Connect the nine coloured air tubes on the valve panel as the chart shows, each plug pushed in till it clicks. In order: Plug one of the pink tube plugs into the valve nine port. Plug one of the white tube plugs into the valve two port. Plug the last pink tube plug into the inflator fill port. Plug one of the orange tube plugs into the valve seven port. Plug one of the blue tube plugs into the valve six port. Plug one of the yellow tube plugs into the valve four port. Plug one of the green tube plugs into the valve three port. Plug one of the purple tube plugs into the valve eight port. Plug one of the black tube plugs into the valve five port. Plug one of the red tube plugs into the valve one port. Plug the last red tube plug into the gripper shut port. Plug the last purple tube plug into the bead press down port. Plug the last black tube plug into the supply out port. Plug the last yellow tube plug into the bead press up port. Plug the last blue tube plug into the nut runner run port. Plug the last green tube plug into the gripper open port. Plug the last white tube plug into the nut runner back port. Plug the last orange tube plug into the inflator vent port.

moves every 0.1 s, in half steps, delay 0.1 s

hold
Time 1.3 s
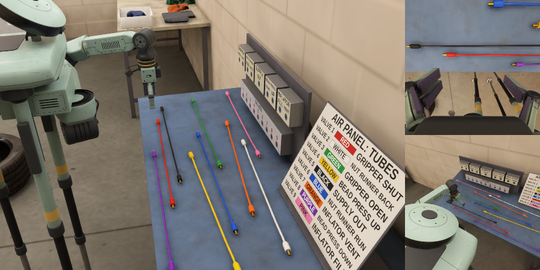C529 R441664619500600500518500402120e355622639

Re504510507
Re509526516
hold
Re505512506
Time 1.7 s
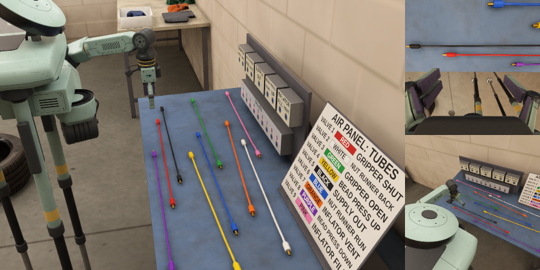C529 R441664619500600500518500402120e356625640

hold
hold
hold
B501502500
B504508500
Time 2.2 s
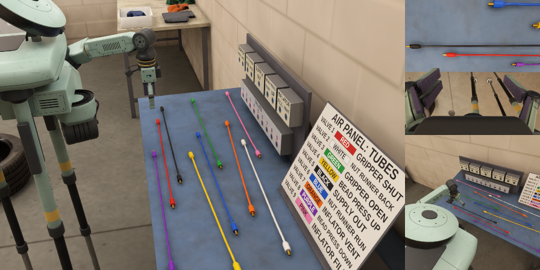C529 R441664619500600500518500402120e357626641

B509517501
B514525501
B517531501
B518533501
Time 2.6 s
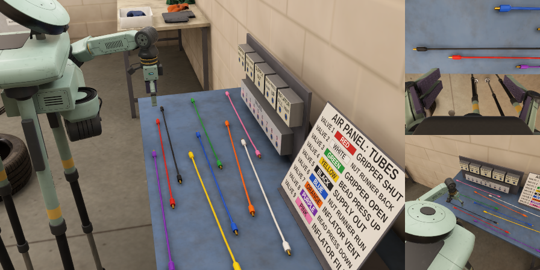C529 R443664626500600500518500402120e359626648

B517532501
B514525501
B509516501
hold
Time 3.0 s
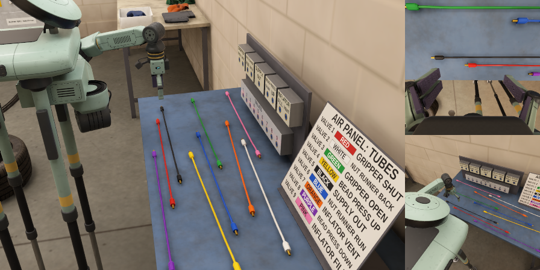C529 R448664641500600500518500402120e363626663

hold
hold
hold
hold
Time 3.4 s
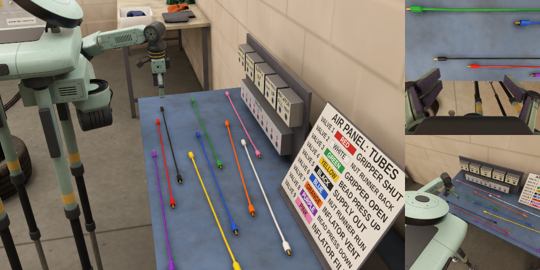C529 R448664642500600500518500402120e364626664

hold
hold
R501500499
R504500493497500500500
R509500480492498497500
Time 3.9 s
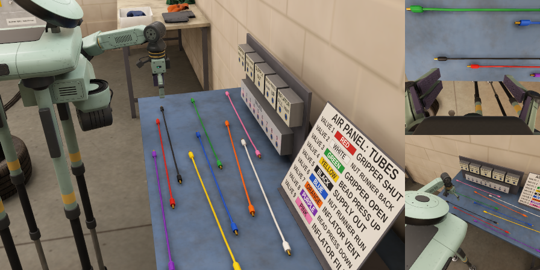C529 R448664642500600500518500402120e364626664

R515498466486496497500e508500503
R523496451480496494500e511498503
R529494440475494494500e515498505
R533488425468492495500e518498508
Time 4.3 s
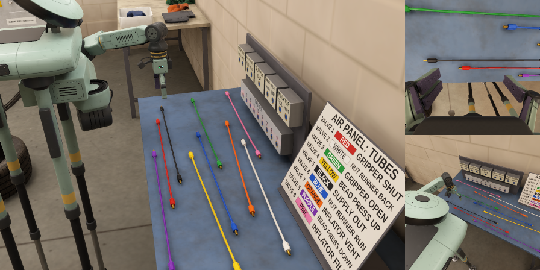C529 R451663635503600491520490403120e366626665

R535480409461488496500e524500508
R537470396453486497500e528502509
R537458391448482500500e531502509
R539444381442480505500e532502511
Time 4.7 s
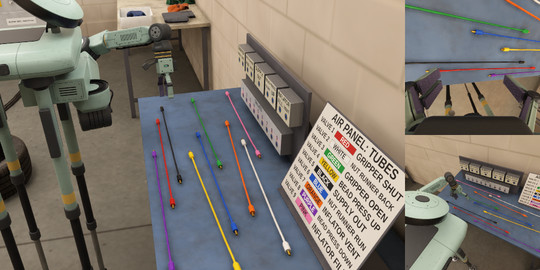C529 R459659616507593464527464411120e371626666

R536430378437478509500e538504508
R538410374432474518500e542504510
R536396381428472526500e544504508
R539384392427472533500e546504508
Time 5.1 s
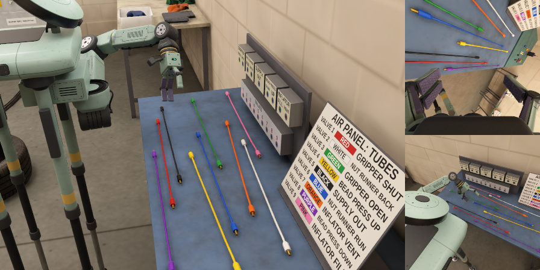C529 R467644590510570429545433441120e380625668

R544372404424472542500e548504507
R548366419422472551500e549506506
R557362435420474561500e552508506
R565368455422476568500e555508503
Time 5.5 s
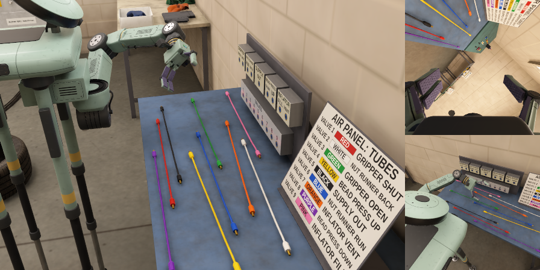C529 R476618569513527405575434491120e391624669

R576382470424478577500e554508502
R587394481425480584500e557508499
R595416493428484590500e557508496
R600442499432488594500e555508495
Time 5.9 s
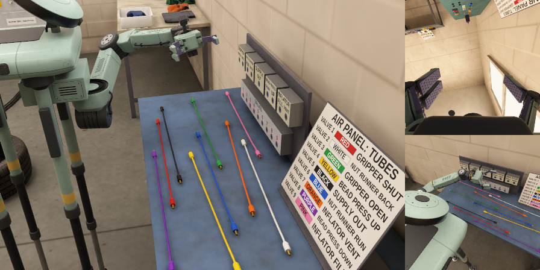C529 R491592561526485405596490528120e402623668

R600470499438490597500e555506492
R598494496440492600500e555508492
R588518491448494596500e554508490
R582538485449496598500e554508487
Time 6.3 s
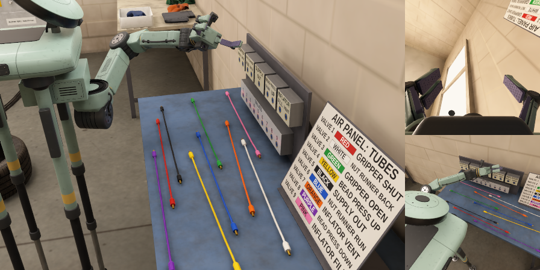C529 R512584560550471419572566520120e414623666

R569556477455498598500e553508486
R550572469462500594500e550510486
R536574469465500591500e547510486
R521576464471502585500e540504484
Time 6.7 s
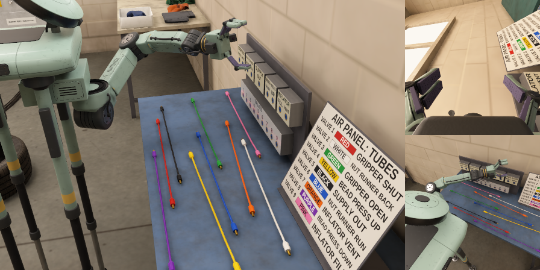C529 R527595555567488426509599492120e424623662

R504576458476502580500e536498483
R493570457482502572500e529494484
R484564460485502563500e526494484
R478558463488502558500e523496484
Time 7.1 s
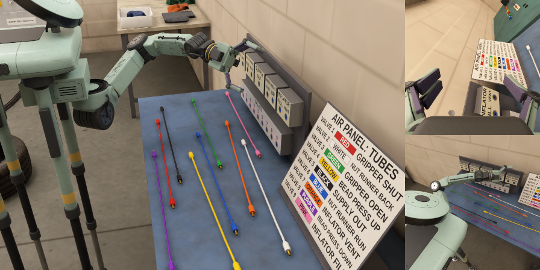C529 R529611546565514425452584474120e432624659

R475548468491504549500e520498486
R475538474495504541500e517500489
R478530477498502532500
R484522483498502524500
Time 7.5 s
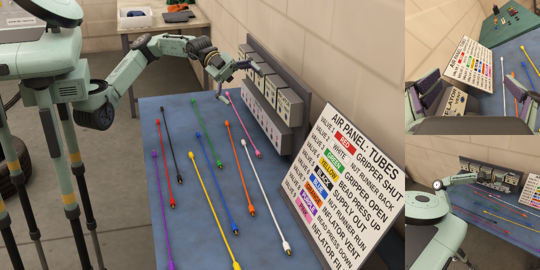C529 R524622539555531422424557470120e436623656

R489514491498502516500
R494508497
hold
hold
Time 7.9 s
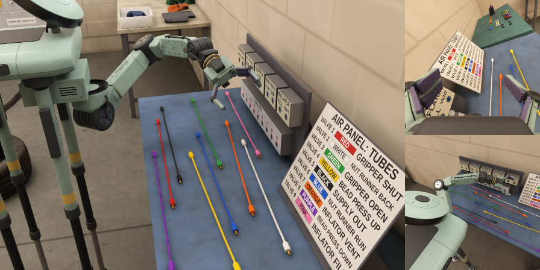C529 R521625537550537421417547470120e438623655

hold
R507516513503498503500
R513532529505498506485
R521546543512496513500e498510507
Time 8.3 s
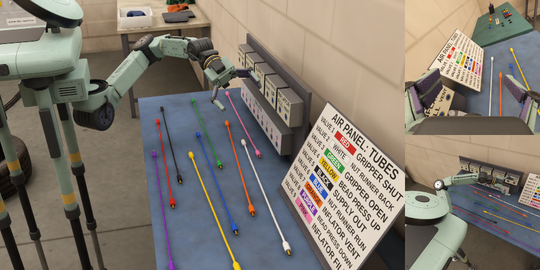C529 R522628538550539422417546470120e438624656

R524554549521494522469
R524560549529492528500e517494486
R523560547533492532464e535502478
R524558552537492534500e546506470
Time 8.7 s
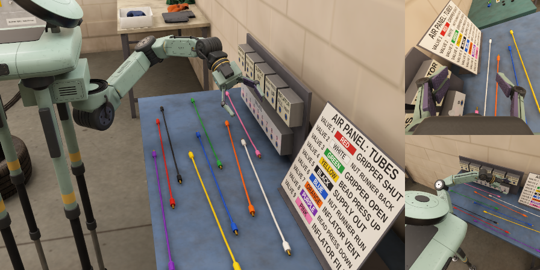C529 R527640549545559432411536473092e440625655

R522558553539494535464e552506462
R521558552541496535500e555500454
R521558549541498532466e555496448
R523562550543500531500e553494445
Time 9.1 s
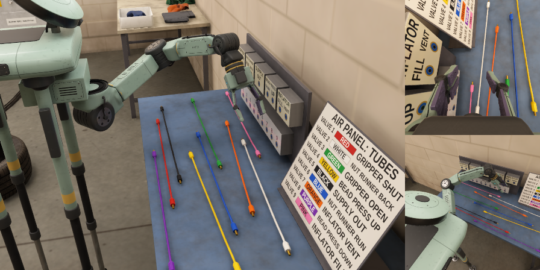C529 R532652560528584454405520478055e450627648

R523566550542502530477e551500443
R521568546533502524500
R519570540522500515500
R515562527511500506500
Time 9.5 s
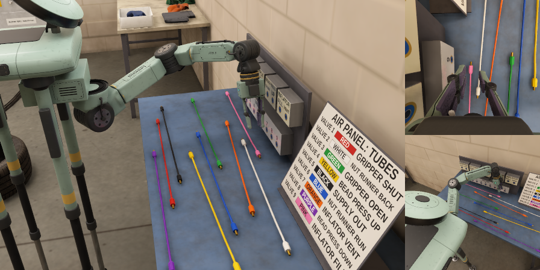C529 R537666570510597477402505482028e460628638

R508548514
R504526504
R500508500501500499500
hold
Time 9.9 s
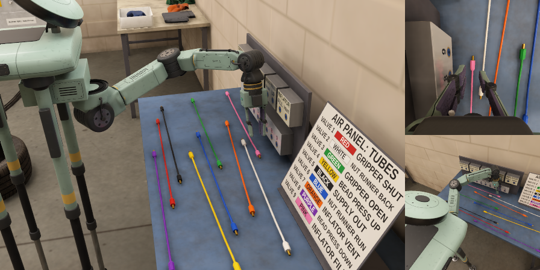C529 R538675573508598480402505482028e462633638

hold
R503528500500502500500e498506504
R504558499500504500500
R504574499500504500500
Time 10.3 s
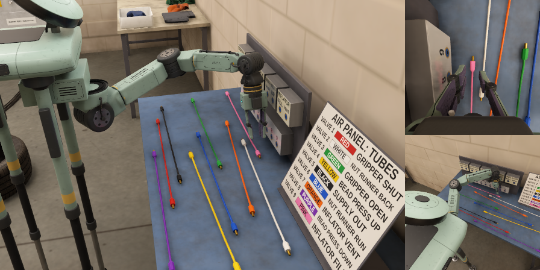C529 R538679573508598481402505483028e462633638

R504570499500504500500
R503550500e503524506
R503530500e498510504
R500516500
